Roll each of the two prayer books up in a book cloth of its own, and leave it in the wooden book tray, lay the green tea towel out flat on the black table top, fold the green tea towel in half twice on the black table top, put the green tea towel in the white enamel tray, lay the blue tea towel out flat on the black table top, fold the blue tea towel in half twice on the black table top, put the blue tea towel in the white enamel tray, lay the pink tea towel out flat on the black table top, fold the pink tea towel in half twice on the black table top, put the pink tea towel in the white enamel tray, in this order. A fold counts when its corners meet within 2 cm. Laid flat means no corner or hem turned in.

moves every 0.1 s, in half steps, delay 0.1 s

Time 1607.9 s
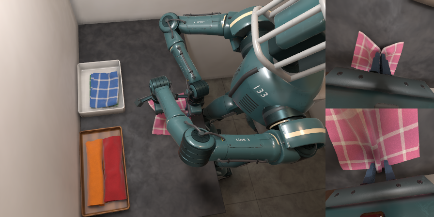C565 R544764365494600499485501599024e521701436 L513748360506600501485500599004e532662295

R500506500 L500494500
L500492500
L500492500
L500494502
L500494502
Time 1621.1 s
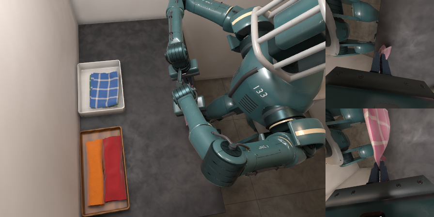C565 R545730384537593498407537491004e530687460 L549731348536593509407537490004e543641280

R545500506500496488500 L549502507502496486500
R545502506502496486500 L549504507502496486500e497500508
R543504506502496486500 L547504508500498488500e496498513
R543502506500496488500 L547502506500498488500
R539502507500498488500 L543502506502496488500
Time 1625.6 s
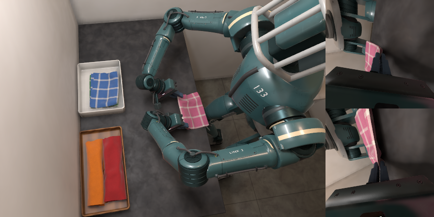C565 R534758383575565505435575490004e526704444 L540759347574566517435575490004e533679286

R455504494 L457502494
R457502496 L459504494
R461502493 L461504493
R463502495 L463502495
R465502497 L467502494
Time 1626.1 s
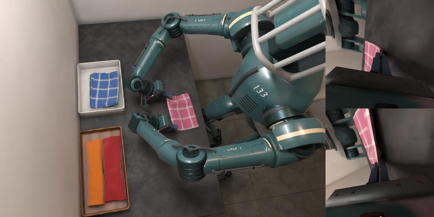C565 R522758381575565505435576490004e523704437 L529760345573566517435575490004e532683290

R469502496 L471502496
R473502496e489492477 L473502496
R479502497e489488481 L479502497
R484502498502500500500e492488485 L486502498
L492500499
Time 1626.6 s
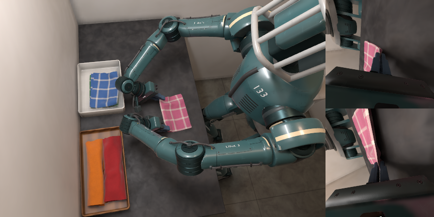C565 R515759380575565505435576490004e520702431 L522760344573566517435575491004e532686294

hold
hold
hold
R496502501 L498502498498500498500
R494504499 L495504497
R492506499 L494506499
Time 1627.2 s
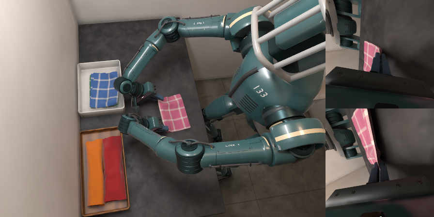C565 R514759380575565505435576491004e520702430 L521761344574566516435575490004e532687295

R492506499 L492506499
R492506499 L492506499
R492504499 L492506497
R492504499 L494504497
R494504499498500502510 L496502499500500500510
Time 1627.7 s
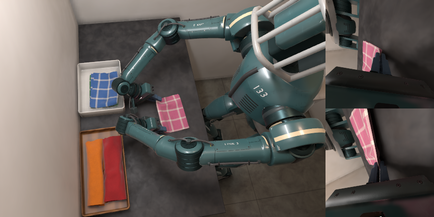C565 R512761379576565505435576491004e520702428 L518762343574566516435575490004e532689298

R498502500498498502505 L496500501500500500506
R498498500500500500507 L498500500500500500508
R500498498500500500500
R500498498500500502504 L500498500500500500504
R500498500 L500496500498500502500
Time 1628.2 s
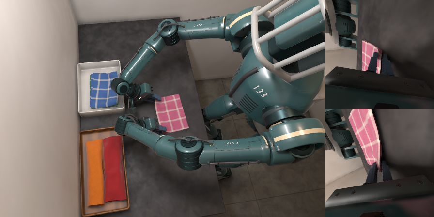C565 R511761379575566505435575490015e520702428 L518762343574566516435575490016e532689298

R498496500500500502500
R496496501498500502500 L496498499500500502500
R494498499499500504500 L494498499501500504500
R490498499 L490496499
R488496498501500504500 L488496498499500504500
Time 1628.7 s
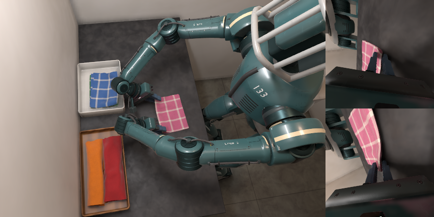C565 R510760379573568505433573490015e519701428 L517761343572568516433574490016e532688298

R486496498499500504500 L486498498499500504500
R484496498499500506500 L484498498499500506500
R481496497499500506500 L482496498499500506500
R481496496499500506500 L481494496499500506500
R482496498499500508500 L483496496499500508500
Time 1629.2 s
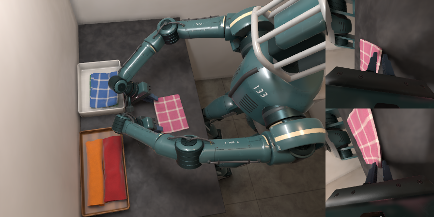C565 R505759378569572504429569489015e519700427 L512760342568571515429570489016e532687299

R484496498499500508500 L484496498499500508500
R488494498499500508500 L486494498499500508500
R490494497499500508503 L490492499499500508503
R492490501498500512500 L492490499498500512500
R494486501498500514500 L494486499498500516504
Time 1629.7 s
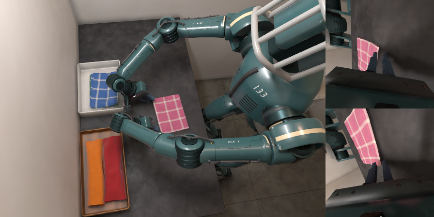C565 R502757378563578503423562488018e518697428 L508758342561578514423563488019e531682297

R494482503496500519500 L495480497498500518500
R494478503497500521503 L495476495497500521500
R494476503497500523500e503474534 L495476497497500523500
R496476503497500521500e505472534 L497476496497500523504
R496480503496500519500 L497480496498500518500
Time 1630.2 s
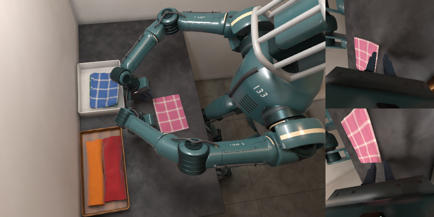C565 R501752378548588501413548487021e519691437 L508753341547587512413548487024e532669289

R498486502498500512504 L497486496500500512500
R504494501499500508500 L499490496501500508500
R508500499499500506500 L501490492501500506500
R512500498501500506500 L503490490503502504500
R516500500501500506506 L502490488505502503500
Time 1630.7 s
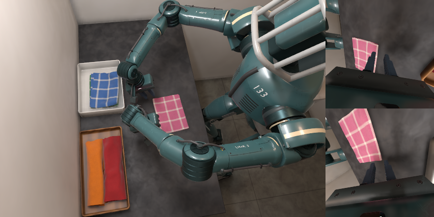C565 R501749379539592500409538486025e520690442 L507750339538592512409539487024e534663285

R518500500499500508500 L502488486505502505500
R520502499499500508503 L504486483505502507500
R520502499499500510500 L506484483505502507500
R522502499499500510504 L505484481505502507503
R524500499501498510500 L503484479505504507500
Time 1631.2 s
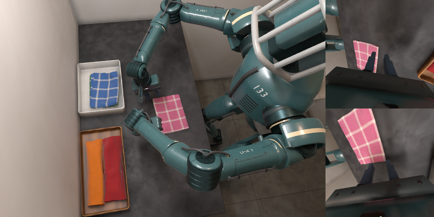C565 R507750379530595500406530486038e522689446 L509746335533593516407535490024e537658277

R524500499502498512504 L505484479505504507500
R522502499500500512500 L505482479505502507500
R524502501500500512504 L505482479507502509500
R526502498500500512500 L505482479507502509500
R526500498500500512504 L505482479505502507500
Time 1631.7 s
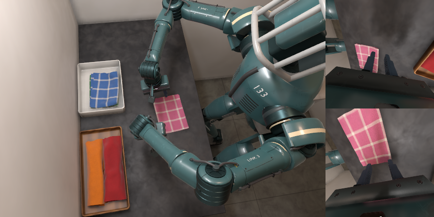C565 R514750378518598500403518486046e524689450 L510741329525595521404527494027e542654268

R524500499499500510500 L505482479505504507500
R524500499499498510503 L503482479505504509503
R524500499499498510500 L503484479505502507500
R522500499499500510503e501490504 L505486481505502507500
R518502500499500510500e501492504 L506486483505502507500
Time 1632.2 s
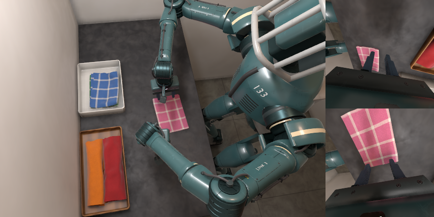C565 R520750378508600500401508485056e525688452 L511736323518595525402519498030e548651260

R516500500499500510500 L504486485503502506500
R516500500501500508500 L502488488503502504500
R514500500501500506503 L502492488503502504500
R512500498501500504500 L501492490503502504500
R508500499501500504500 L501494494503502504500
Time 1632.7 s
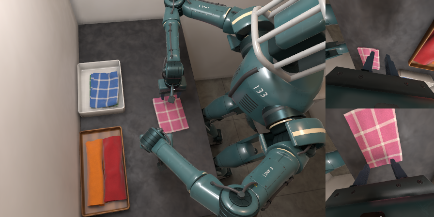C565 R524750378501600500401501485059e525688453 L512733320514595527401515500030e552650255

R504502499 L501496496
hold
hold
hold
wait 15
R500504498500498500500
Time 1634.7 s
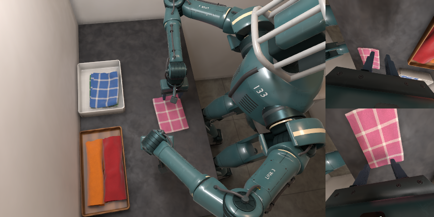C565 R525750378499600500401499485059e525688452 L512733319514595528401514501030e553649254

R497510496500496500500
R495516495500496500500
R495518493500496500500
R495520491500494498500
R495522491500494498500
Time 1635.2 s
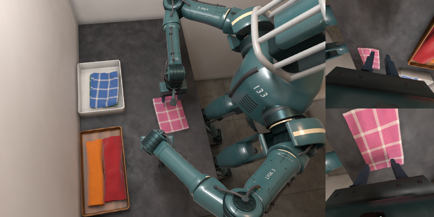C565 R524755376500600500402500481059e524690450 L512733319514595528401514501030e553649254

R495522491500494500500
R495522491500494500500
R493520491500494500500
R495518493
R497514494500496500500
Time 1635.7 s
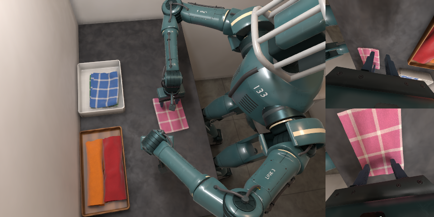C565 R522760374500600500403501476059e523693447 L512733319514595528401514501030e553649254

R497510496
R497506496
hold
R500500500
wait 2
R500502500
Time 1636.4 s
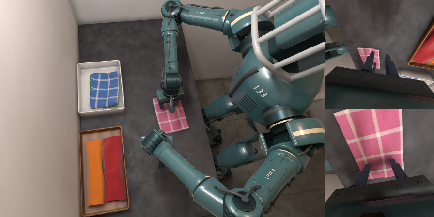C565 R522762373501600500403501475059e523694447 L512733319514595528401514501030e553649254

R500504500
R500504500
R500504500
R500504500
R500504500
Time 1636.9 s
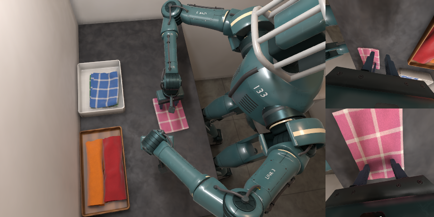C565 R522763373500600500403501475059e523694447 L512733319514595528401514501030e553649254

hold
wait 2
R500502500
R500504500
R500504500
R500504500
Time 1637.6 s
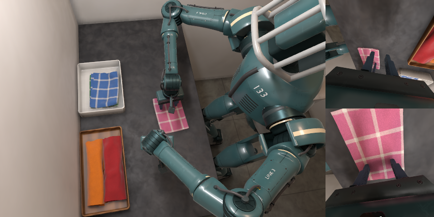C565 R522763373500600500403500475059e523695446 L512733319514595528401514501030e553649254

hold
R502504500
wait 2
R500504502
R499504508
R498504516500502500500
R497504525500506500500
R498504529500508500500
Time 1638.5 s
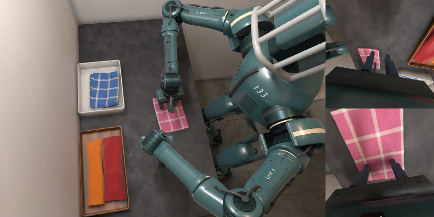C565 R521763375500600500403500476059e525695449 L512733319514595528401514501030e553649254

R496504533500508500500
R497504535500506500500
R495504537500508500500
R495504539502510500500
R496504541502510500500
